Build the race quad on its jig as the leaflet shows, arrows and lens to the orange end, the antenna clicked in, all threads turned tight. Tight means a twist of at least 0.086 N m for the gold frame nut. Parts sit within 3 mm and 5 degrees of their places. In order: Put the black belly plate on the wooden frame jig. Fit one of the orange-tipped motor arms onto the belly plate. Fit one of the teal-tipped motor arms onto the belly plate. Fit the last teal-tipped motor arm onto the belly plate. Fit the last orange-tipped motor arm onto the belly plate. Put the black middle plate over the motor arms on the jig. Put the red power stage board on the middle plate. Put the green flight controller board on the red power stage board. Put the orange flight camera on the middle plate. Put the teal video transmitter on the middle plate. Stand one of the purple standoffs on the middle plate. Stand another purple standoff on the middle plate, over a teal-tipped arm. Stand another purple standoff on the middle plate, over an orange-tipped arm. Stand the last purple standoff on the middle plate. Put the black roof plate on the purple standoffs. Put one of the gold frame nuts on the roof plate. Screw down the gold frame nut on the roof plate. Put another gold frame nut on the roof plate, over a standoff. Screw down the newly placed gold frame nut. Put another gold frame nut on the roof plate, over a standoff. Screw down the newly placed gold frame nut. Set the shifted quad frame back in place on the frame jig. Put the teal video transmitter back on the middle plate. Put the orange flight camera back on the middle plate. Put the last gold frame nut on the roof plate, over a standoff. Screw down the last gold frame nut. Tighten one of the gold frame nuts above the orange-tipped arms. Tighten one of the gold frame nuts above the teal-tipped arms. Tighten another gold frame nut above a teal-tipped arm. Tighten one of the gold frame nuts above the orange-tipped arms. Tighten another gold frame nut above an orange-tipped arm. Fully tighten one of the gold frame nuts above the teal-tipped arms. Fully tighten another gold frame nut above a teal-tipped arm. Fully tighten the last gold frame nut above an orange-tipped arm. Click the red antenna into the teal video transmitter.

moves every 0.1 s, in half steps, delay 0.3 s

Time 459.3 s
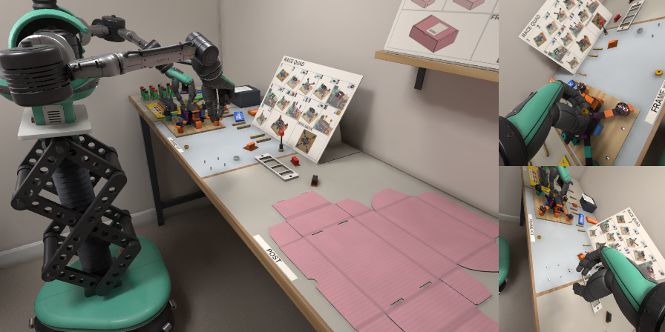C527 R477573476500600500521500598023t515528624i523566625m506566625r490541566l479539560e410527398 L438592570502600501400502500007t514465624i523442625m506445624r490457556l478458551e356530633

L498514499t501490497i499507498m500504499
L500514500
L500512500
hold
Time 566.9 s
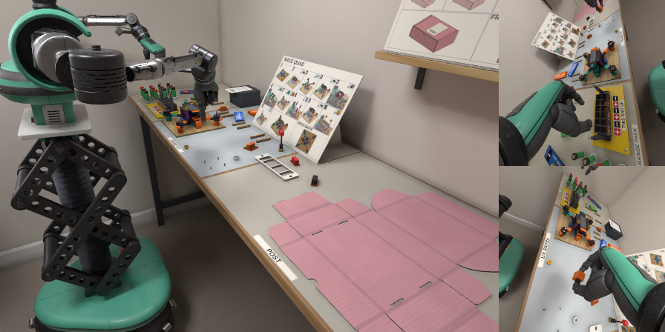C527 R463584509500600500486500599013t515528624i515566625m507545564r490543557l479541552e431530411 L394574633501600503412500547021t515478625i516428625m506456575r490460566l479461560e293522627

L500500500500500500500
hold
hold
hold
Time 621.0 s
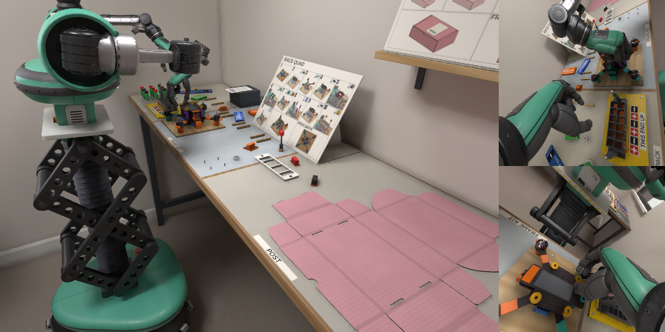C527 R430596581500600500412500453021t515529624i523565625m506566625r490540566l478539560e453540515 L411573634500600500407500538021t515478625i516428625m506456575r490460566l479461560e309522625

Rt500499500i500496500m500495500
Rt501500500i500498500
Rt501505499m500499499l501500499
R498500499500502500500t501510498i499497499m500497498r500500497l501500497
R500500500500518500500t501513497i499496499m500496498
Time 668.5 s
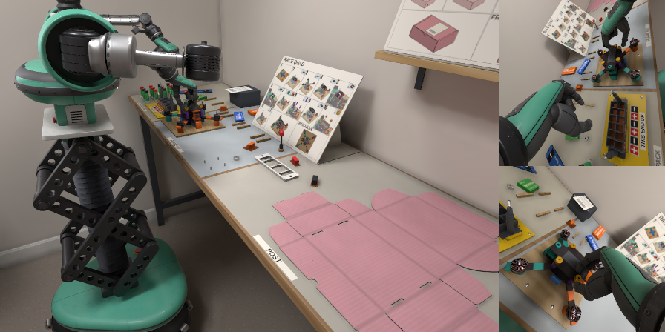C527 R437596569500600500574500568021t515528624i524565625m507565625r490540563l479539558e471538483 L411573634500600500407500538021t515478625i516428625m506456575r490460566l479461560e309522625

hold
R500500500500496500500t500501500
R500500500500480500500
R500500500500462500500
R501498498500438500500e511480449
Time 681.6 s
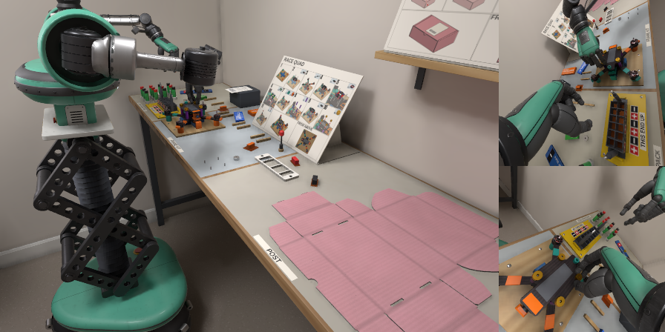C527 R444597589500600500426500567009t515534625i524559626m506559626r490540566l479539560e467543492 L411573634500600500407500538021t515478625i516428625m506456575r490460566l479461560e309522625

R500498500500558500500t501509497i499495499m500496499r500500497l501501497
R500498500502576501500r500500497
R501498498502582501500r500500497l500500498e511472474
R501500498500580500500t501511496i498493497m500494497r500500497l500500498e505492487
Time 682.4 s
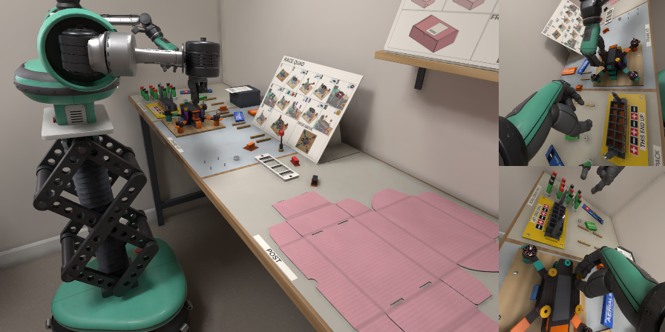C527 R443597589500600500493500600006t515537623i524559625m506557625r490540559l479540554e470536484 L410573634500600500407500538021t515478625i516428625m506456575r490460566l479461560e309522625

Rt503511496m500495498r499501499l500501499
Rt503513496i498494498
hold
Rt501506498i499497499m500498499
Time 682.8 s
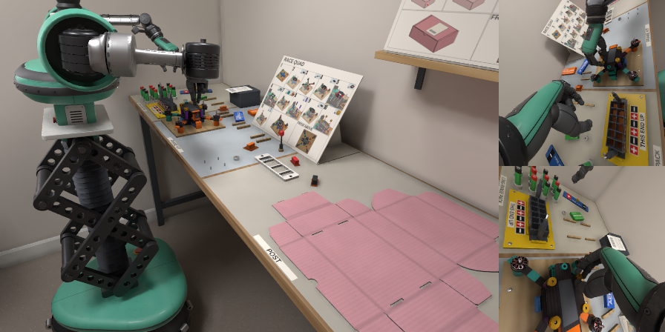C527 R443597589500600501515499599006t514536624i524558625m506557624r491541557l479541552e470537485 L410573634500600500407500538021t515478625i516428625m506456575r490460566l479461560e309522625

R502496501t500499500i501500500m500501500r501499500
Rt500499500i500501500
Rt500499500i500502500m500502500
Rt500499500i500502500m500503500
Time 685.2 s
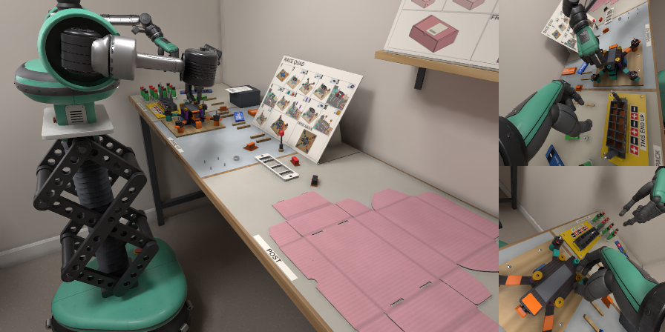C527 R443596589500600500426500567022t515529624i523566625m506565625r490540566l479539559e467543492 L411573634500600500407500538021t515478625i516428625m506456575r490460566l479461560e309522625

R498500499t500502500i500499500m500498500
R498502499t500504500i500493500m500496500
R498502499i500491500e502492501
Rt500504500i500496500m500496500e502492501
Rt500503500i500497500m500496500
R498500499500502500500t500504500m500496500
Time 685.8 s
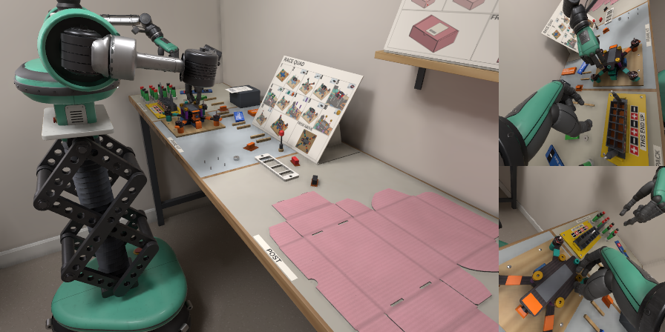C527 R443597589500600500426500567016t515531624i524562625m506562625r490540566l479539559e467543492 L411573634500600500407500538021t515478625i516428625m506456575r490460566l479461560e309522625

R498500499500514500500t500502499i500499500m500501500
R501500498500532500500t501509497i499497498m500498498r500501498l500500498
R501500498500552500500t501515495i499494497m500495497r500500497l501500497
R500498500500566500500t501510497i499496498m500496498r500500497
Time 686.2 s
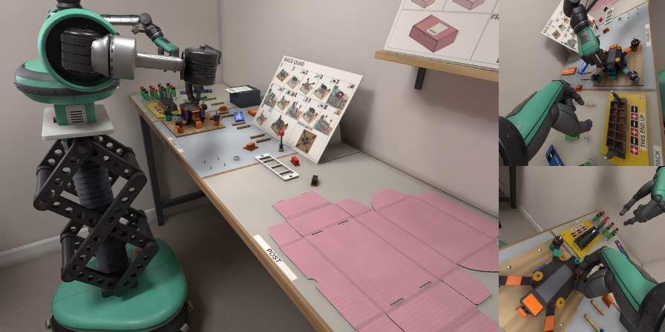C527 R443597589500600500427500569010t515533625i524558625m506559625r490540566l479539559e467542492 L411573634500600500407500538021t515478625i516428625m506456575r490460566l479461560e309522625

R500498500500572500500t501509497i499496499m500497499r500500497l501501497
R500498500500574500500t502508497i499497499r500500497
R500498500500574500500r500500497l500500498
R500498500502572501500t503508498r500500497l500500498
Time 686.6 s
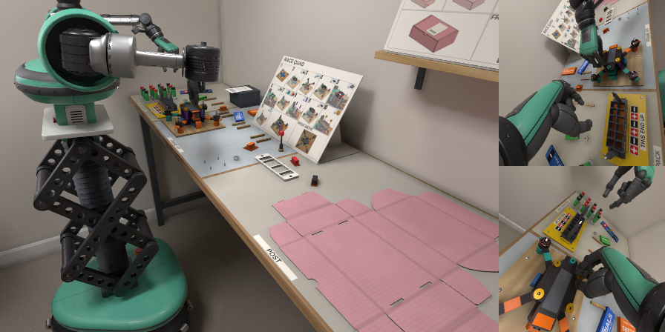C527 R443597589501600500460500592006t514537623i523556624m506559624r490540563l479539557e470539486 L411573634500600500407500538021t515478625i516428625m506456575r490460566l479461560e309522625

R500498500502560501500
R502498501500544500500t504509498i499496499m500495498r500501498l500501498e496500512
R502498501500526500500
Rt505511497i499495499m500494498r500501498
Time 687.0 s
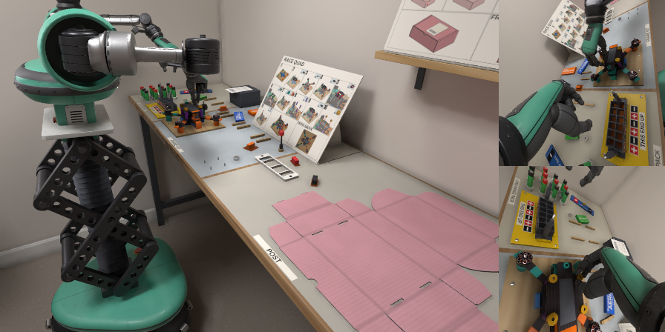C527 R443597589500600500511500599007t513536623i524557624m506560625r490540559l479540554e471534485 L410573634500600500407500538021t515478625i516428625m506456575r490460566l479461560e309522625

Rt505513495i499494498m499493497r500501499l500501499
Rt505514495m499492497
Rt504511496i499495498m500494497
Rt501504499i499499499m500498499
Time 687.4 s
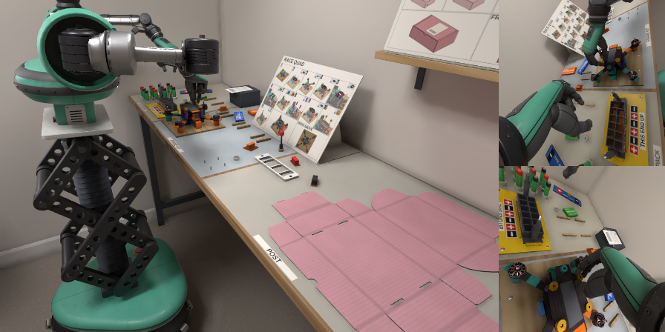C527 R443597589500600500526500596007t514536624i524556625m506559625r490541557l479541552e470535487 L410573634500600500407500538021t515478625i516428625m506456575r490460566l479461560e309522625

R503496499t500499500i500501500m500501500l500499501
Rt500499500i500502500m500502500
Rt500498500i500502500m500502500
Rt500498500i499502500m500503500
R498500499t500496500i499505500m500504500r500499501l501500501
Rt501496500i499506500r500499504l501499504
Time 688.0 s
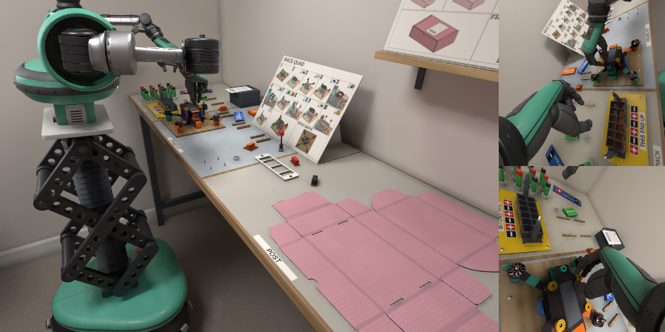C527 R443596589500600500526500596011t514534624i525559625m506561625r490541557l478541552e470535487 L411573634500600500407500538021t515478625i516428625m506456575r490460566l479461560e309522625

Ri500504500
Rr500500506l500499502
R500500500l500500502
R500500500500496500500m500500501r500500504l500500502
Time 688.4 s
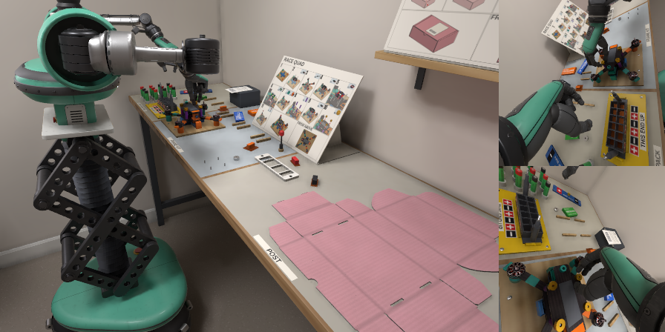C527 R443596589500600500527500596020t514530624i523565625m506565625r491540560l479540555e470535487 L411573634500600500407500538021t515478625i516428625m506456575r490460566l479461560e309522625

R500500500500480500500
R500498500500460500500l500500502
R502498501500442500500t500499501e505476491
R502498501500430500500
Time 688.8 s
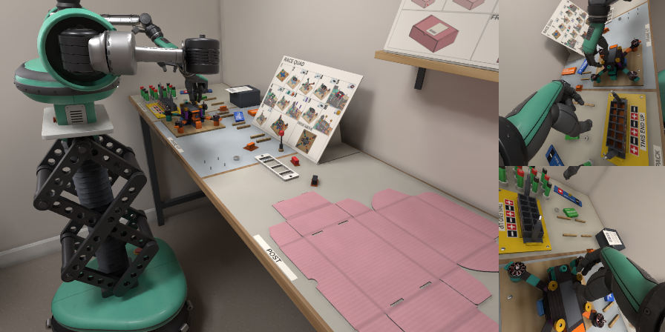C527 R443597589500600500524500597021t514529624i524565625m506565625r491540565l479539557e470535487 L411573634500600500407500538021t515478625i516428625m506456575r490460566l479461560e309522625

R502498501500424500500
R500498500500422500500
R498500499500422500500
R498500499500430500500
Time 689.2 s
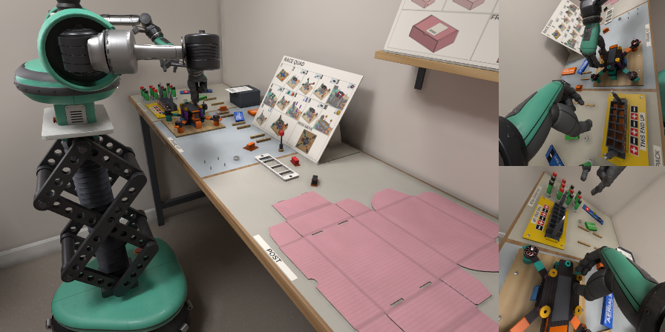C527 R443596589500600500480500598022t514528625i524565625m506565626r491540566l478539559e471532485 L411573634500600500407500538021t515478625i516428625m506456575r490460566l479461560e309522625

R497500501502444501500
R499500502502466501500
R500500500
hold
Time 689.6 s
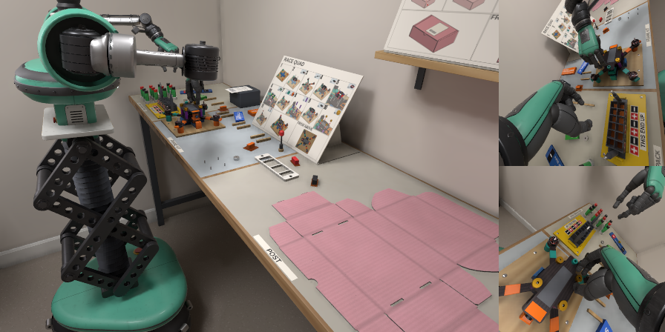C527 R443596589500600500433500574022t514528625i524565625m506565626r491540566l478539559e469539489 L411573634500600500407500538021t515478625i516428625m506456575r490460566l479461560e309522625

hold
hold
R500500500t501504500i500499501m500497500
R500502500t501506500i500496501m500494500
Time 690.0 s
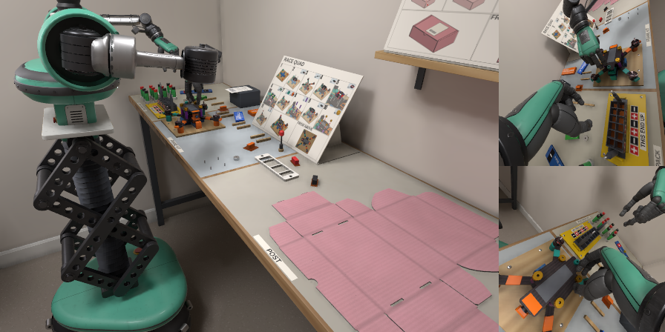C527 R443596589500600501426499567022t514528625i524565625m506565626r491540566l478539559e467541492 L411573634500600500407500538021t515478625i516428625m506456575r490460566l479461560e309522625

Rt500506500i500495500
Rt500506500i500493500m500494500
Rt500504499i500497499m500498499
R498500499498502499500t501510497i499494498m500495498r499500499l501500499e502488501
R498500499500514500500t500504499i500498499m500498499r499500500l500500501
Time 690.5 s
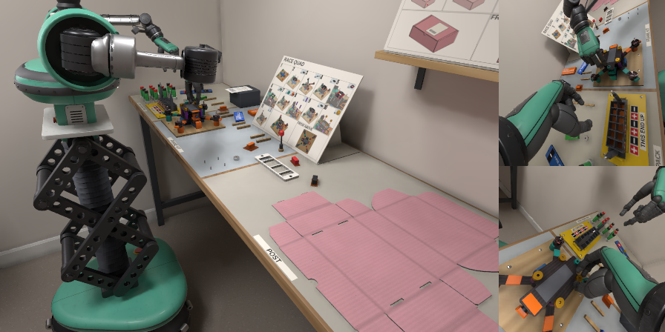C527 R443597589500600500426500567013t515533625i524562626m506560626r491540566l478539559e467541492 L411573634500600500407500538021t515478625i516428625m506456575r490460566l479461560e309522625

R498498499500532500500t501507498i500497499m500496499r500500499l500500499
R500498500500552500500t501511496i499495499m500495498r500500497l500500497
R500500500500566500500t502512496m500495498l501500497
R498498499501572498500i499495499r500500497l501501497
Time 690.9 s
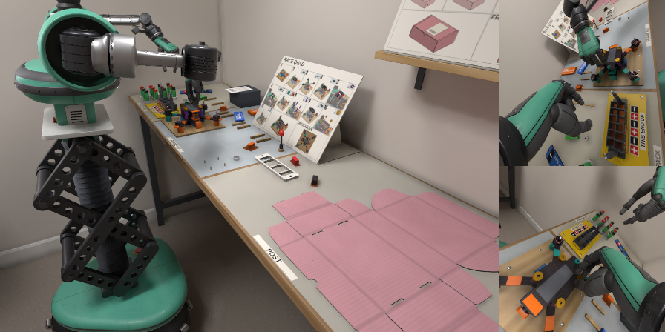C527 R443597589500600500429500570006t515536624i523557625m506557625r490540565l479539559e468539491 L411574634500600500407500538021t515478625i516428625m506456575r490460566l479461560e309522625

R501498498500574500500t504511497i499496499r500500497l501501498
R501500498502576501500t503510497i499497499l500500498
R501502498502574501500t502508498i499498499m499493497r500501497l500500498
R500500500500560500500l500500498e496494512
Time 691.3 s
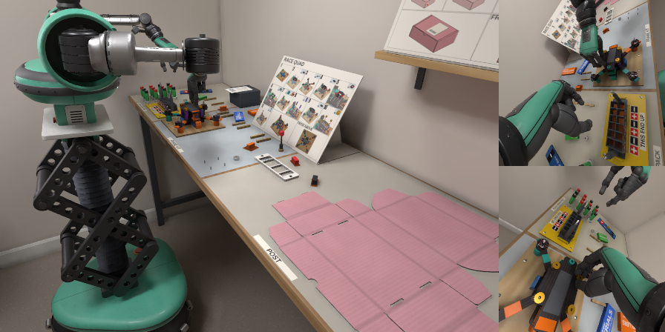C527 R443597589501600500466500594005t514537624i524556625m507558626r490540562l479540556e470533486 L411573634500600500407500538021t515478625i516428625m506456575r490460566l479461560e309522625

R500500500500544500500r500501497l500501498
R500500500500524500500t504507498i499498499m499494497r500501498
Rt505507498r500501499l500501499
Rt506508498m500493497
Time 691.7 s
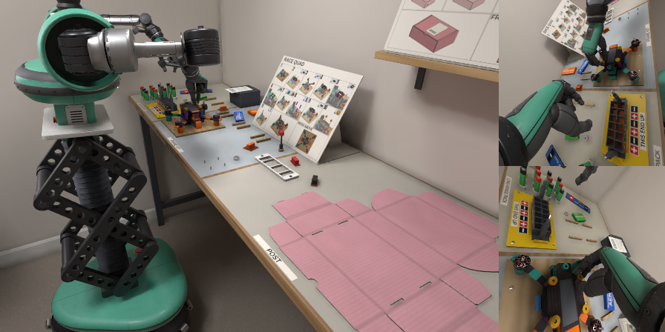C527 R443597588500600500516500599006t513536624i524556625m507559626r490541559l479540553e470529487 L411573634500600500407500538021t515478625i516428625m506456575r490460566l479461560e309522625

Rt506511497i499496499m500491497
Rt504510497m500493497
R500498500t498502500i500499500m500499500
R500496500t495496501i501502501m500503501
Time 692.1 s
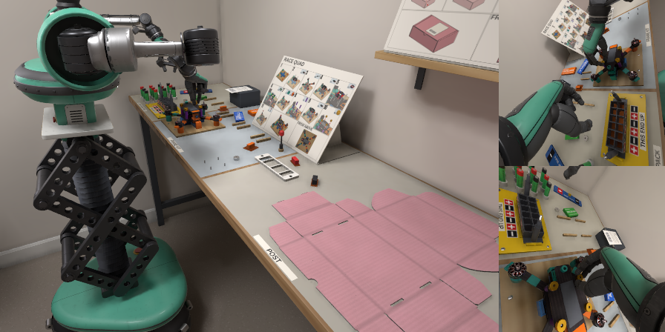C527 R443597589500600500526500597007t514536624i524557625m506559626r490542557l478541552e470529488 L411573634500600500407500538021t515478625i516428625m506456575r490460566l479461560e309522625

Rt496496500i500503500m500504500
Rt498496500i500504500m499504500
Rt499496500i500504500m499504500
Rt500494500i500506500m500506500r500499501l500499501
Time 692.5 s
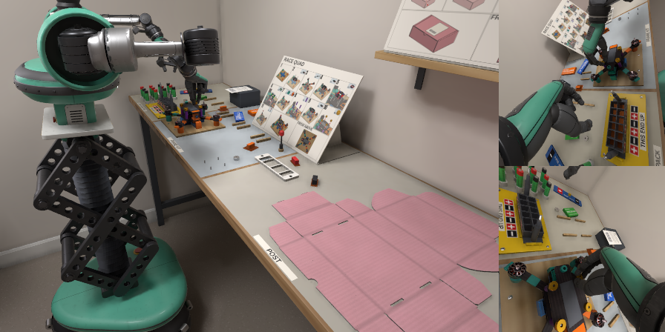C527 R443597589500600500526500597004t515537625i523555625m506558626r490542557l478541552e470529488 L411573634500600500407500538021t515478625i516428625m506456575r490460566l479461560e309522625

Rt501495500i500506500m501504500r500498503l500499504
Rr500499505l500499505
Rr500499505
Rt501499500r500500505l501499504
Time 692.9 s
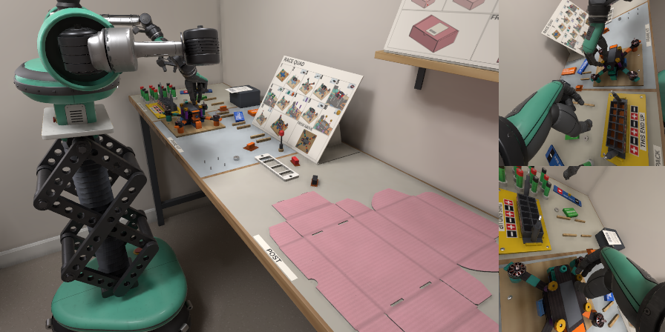C527 R443596589500600500526500597015t513532625i524561625m505563626r490542557l478541552e470529488 L411573634500600500407500538021t515478625i516428625m506456575r490460566l479461560e309522625

R500500500500498500500r500500504l501499503
R500500500500480500500
R500498500500460500500e504486488
R501498498500442500500e503474490
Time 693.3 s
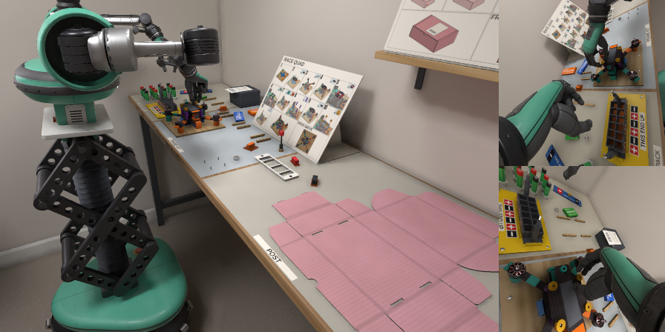C527 R443596589500600500526500597022t514528625i524565625m506565626r490540563l478540557e470529488 L411573634500600500407500538021t515478625i516428625m506456575r490460566l479461560e309522625

R502498501500432500500
R502498501500428500500
R499498502500426500500
R500500500500424500500e493574514
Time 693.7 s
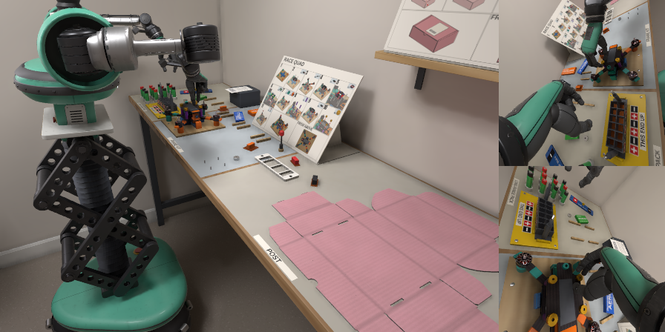C527 R443597588500600500500500600022t515528625i524565625m506565626r490540566l479539559e470526486 L411573634500600500407500538021t515478625i516428625m506456575r490460566l479461560e309522625

R498500499500430500500
R498502499500442500500
R500498500502462501500
hold
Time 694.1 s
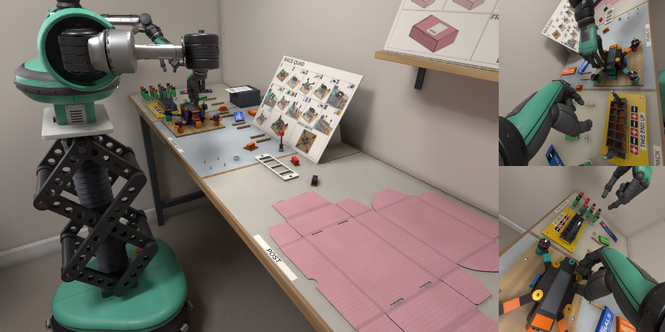C527 R443596589501600500449500586022t515528625i524565625m506565626r490540566l479539559e470534488 L411573634500600500407500538021t515478625i516428625m506456575r490460566l479461560e309522625

R498500499500496500500
R500500500
hold
hold
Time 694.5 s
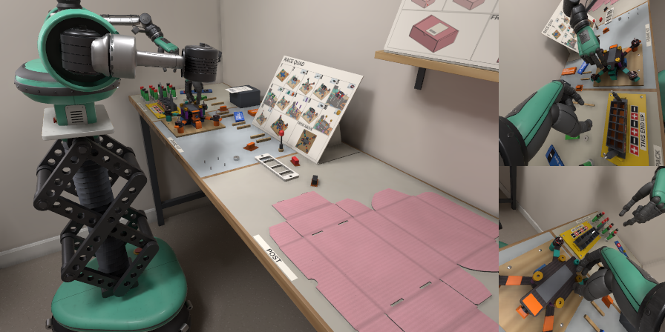C527 R443596589500600501426499567022t515528625i524565625m506565626r490540566l479539559e468540491 L411573634500600500407500538021t515478625i516428625m506456575r490460566l479461560e309522625

hold
R500502500t500504500i500497500m500495500
Rt500506500i500496500m500494500
Rm500494500
Rt500505500i500496501m500495500
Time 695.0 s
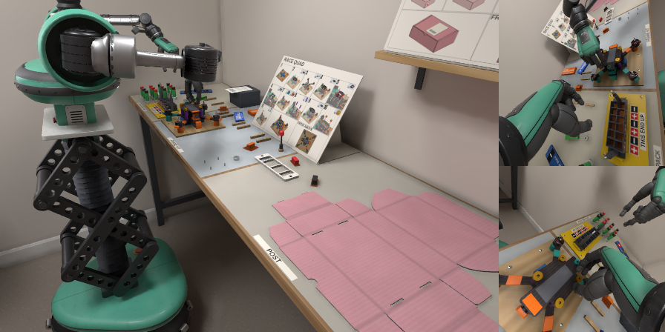C527 R443596589500600500426500567022t515528625i524565625m506565626r490540566l479539559e467540492 L411573634500600500407500538021t515478625i516428625m506456575r490460566l479461560e309522625

R498500499t500500499i500496500
R498500499500502500500t500502499i500499500
R498500499500516500500t501509498i500498499m500496498r500500499
R500500500500532500500t501516496i499496498m499494497r500500497l500500497
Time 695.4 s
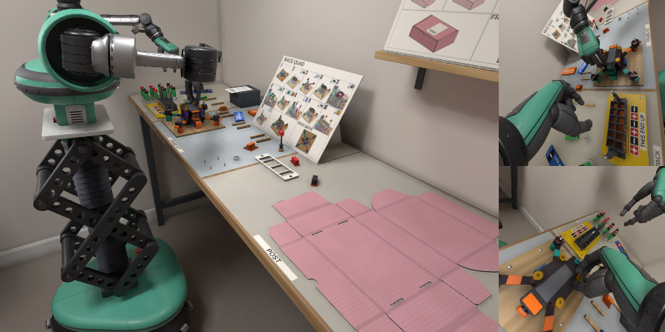C527 R443597589500600500426500567012t515533625i524560626m506558626r490540566l479539559e467540492 L411573634500600500407500538021t515478625i516428625m506456575r490460566l479461560e309522625

R500500500500552500500t501511497i499497499m499496498
R501498498501566498500t501509497i499498499m500496498r500500497l501500497
R498498499501572498500t501508497i500498499m500496498r500500497l501501498
R497498501500574500500t502510497i500497499l501501498
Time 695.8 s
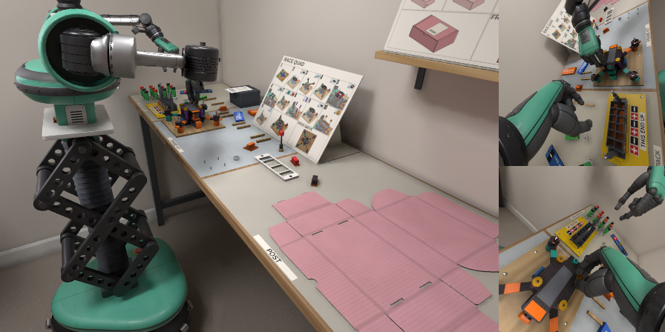C527 R443597589500600500438500578003t515538624i523557624m506555624r490540564l479539558e468540490 L411573634500600500407500538021t515478625i516428625m506456575r490460566l479461560e309522625

R497498501502574501500t503511496i499495498m500495497r500500497l500500498
R496498500502572501500t504513495i499494498m500494497l500500498
R497498501500560500500r500501497l500500498
R499496502500544500500
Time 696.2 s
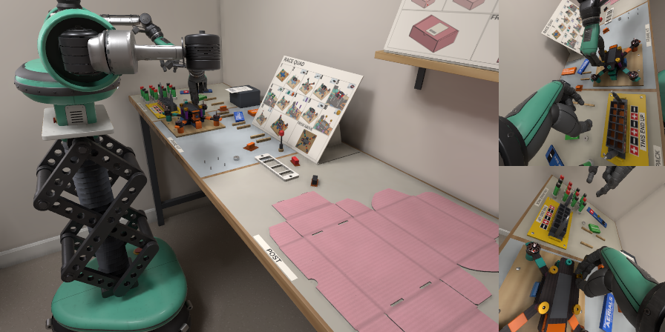C527 R443597588501600500486501599002t513539623i524557624m506555624r490540561l480540555e471532485 L411573634500600500407500538021t515478625i516428625m506456575r490460566l479461560e309522625

R499496502500524500500t501510496r499501498l500501498
Rr499501498
Rt502510497l500501499
Rr500502499
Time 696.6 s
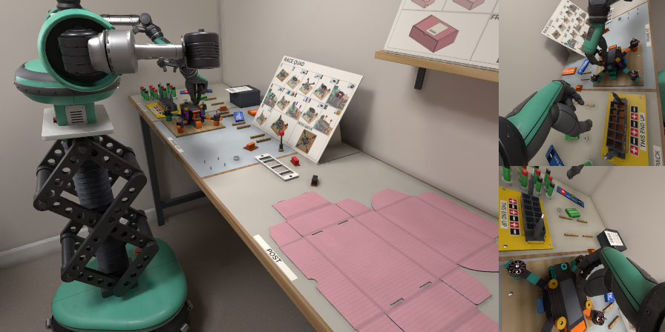C527 R443597588500600500525500597000t515542622i524557624m506553624r491541558l479540552e470531487 L411573634500600500407500538021t515478625i516428625m506456575r490460566l479461560e309522625

Rt502508497i498495498m500498499r500501500l500501500
R498496504t500503499i500498500m500499500l500500501
R498494504t500500499i501500500m500501500r500499500l500499500
Rt500500499i500500499m500503500r500499500l500499500
Rt500500499i499501499m500504500
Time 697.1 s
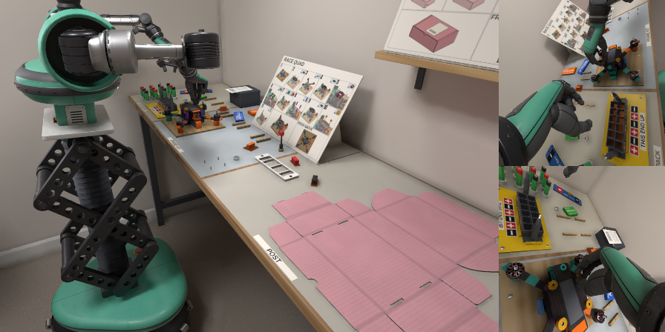C527 R443597588500600500526500596000t515542623i524558625m506551623r490543556l479541551e470531487 L411573634500600500407500538021t515478625i516428625m506456575r490460566l479461560e309522625

Rt500500499i499502499m500505501
Rt501496500i499505500m500510502r500499502l500500501
R497500501500500500500t501492501i499506500m501515503r500497503
Rt501490502i499505501m501515503r500499506l501499505
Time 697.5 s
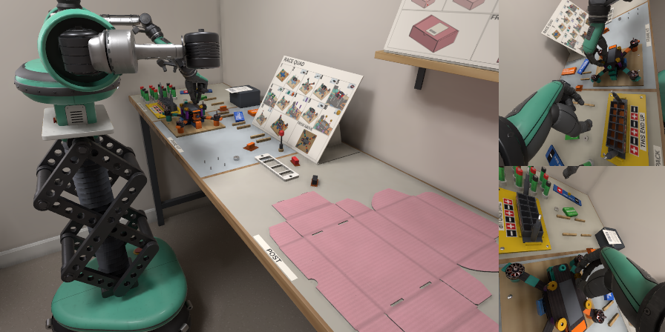C527 R443597588500600500526500596003t514538623i525561625m506551622r490542556l478541551e470531487 L411573634500600500407500538021t515478625i516428625m506456575r490460566l479461560e309522625

Rt501494502i500500501m501508502l500499504
Rt500498501m500500501r500500503
Ri500498500m500497500r500500502l500500502
Rr500500503l501500504
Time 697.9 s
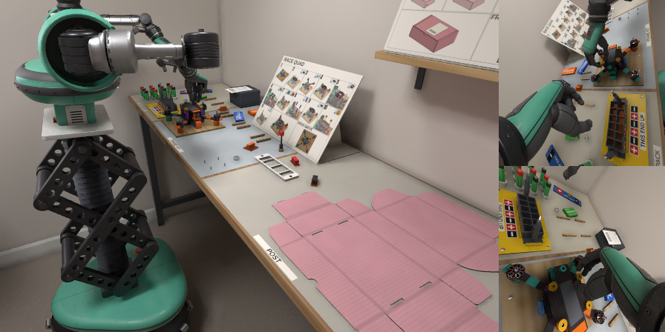C527 R443597589500600500526500596021t515531624i524567625m506566625r490540560l478540553e470531487 L411573634500600500407500538021t515478625i516428625m506456575r490460566l479461560e309522625

Rr500500503
R499500502
R501500503500490500500
R501498503500470500500
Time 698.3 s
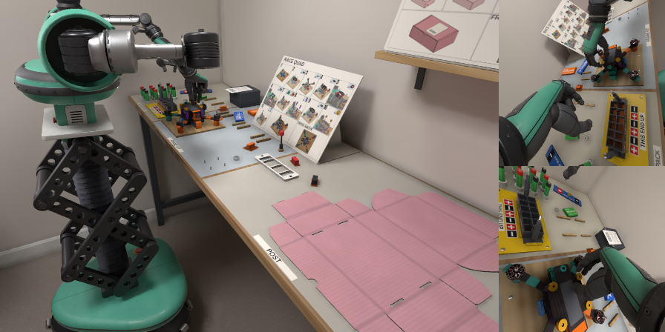C527 R443596588500600500526500596022t515529625i524565626m506566626r490540564l478539558e470531487 L411573634500600500407500538021t515478625i516428625m506456575r490460566l479461560e309522625

R500498500500450500500e504484488
R501498498500436500500e503478490
R503498499500430500500
R502498501500426500500
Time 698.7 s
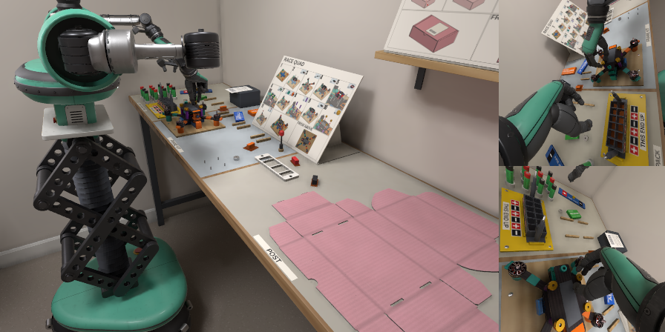C527 R443596589500600500517500599022t515529625i524565626m507566626r490540566l479540560e470531487 L411573634500600500407500538021t515478625i516428625m506456575r490460566l479461560e309522625

R499500502502424501500
R500500500502426501500
R498500499500436500500
R498500499500450500500
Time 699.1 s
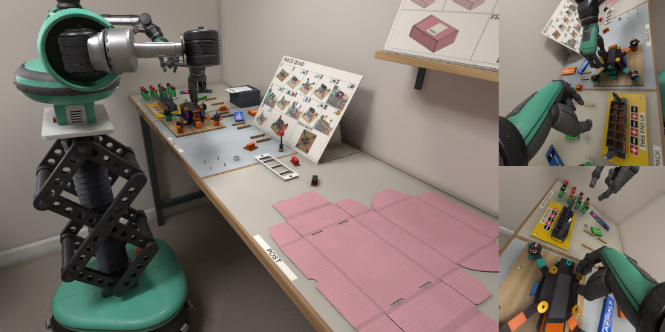C527 R443596589501600499467501595022t515529625i524565626m507566626r490540566l479540560e470531486 L411573634500600500407500538021t515478625i516428625m506456575r490460566l479461560e309522625

R498500499500474500500
R498500499500492500500
hold
hold
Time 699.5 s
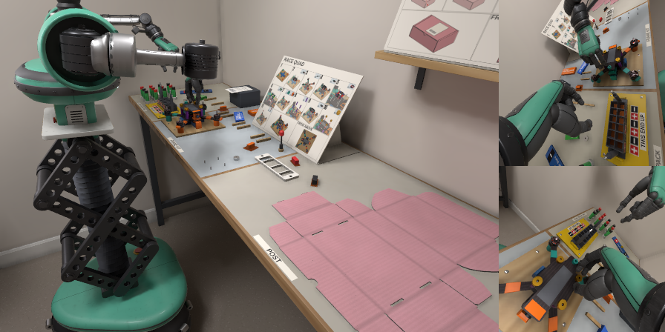C527 R443596589500600500428500570022t515529625i524565626m507566626r490540566l479540560e468539491 L411573634500600500407500538021t515478625i516428625m506456575r490460566l479461560e309522625

hold
R502500501t500501500i500498500m500498500
R502502501t500505500i500494500m500494500
Rt500505500
Rt500505500i500494500m500494500
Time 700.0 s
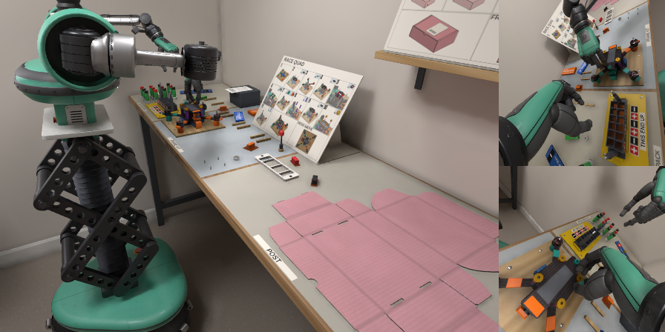C527 R443596589500600500426500567022t515529625i524565626m507566626r490540566l479540560e467539492 L411573634500600500407500538021t515478625i516428625m506456575r490460566l479461560e309522625

Ri500498500m500498500
R501500498500502500500t501506498i499497499m500497498r500500499l500500499
R501500498500512500500t501511496i499495498m499494497r500500497l500500497
R500500500500528500500t501509497i499496498m499495497l501500497
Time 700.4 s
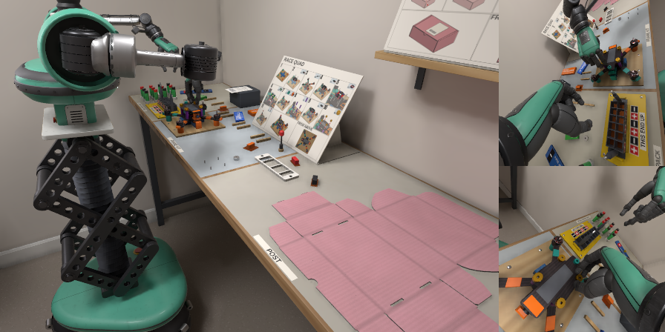C527 R443597589500600500426500567011t515533625i524559626m507560626r490540566l479540560e467540492 L411573634500600500407500538021t515478625i516428625m506456575r490460566l479461560e309522625

R500498500500544500500t501509497i499496498m500495498r500500497
R500498500501558498500t501510497r500500497l501501498
R500498500501564498500i499496499l500500498
R500498500502562501500r500500497l500500498e507456486
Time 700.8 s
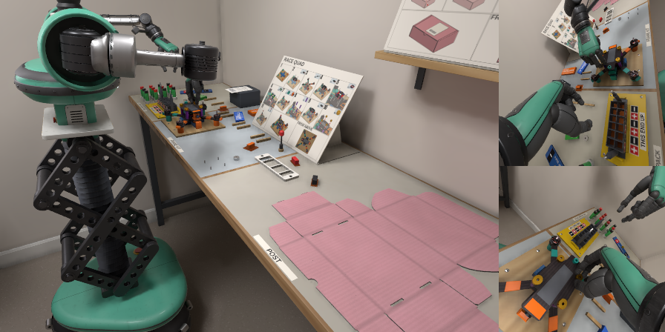C527 R443597589500600500433500574007t515535624i524557625m506558625r490540563l479540557e468539490 L411573634500600500407500538021t515478625i516428625m506456575r490460566l479461560e309522625

R500498500502552501500t504509497m499494498l500500498
R502498501502538501500r500501497l500501498
R502498501499520502500
R500498500499508502500t506510497i499494498m500498499l500501498
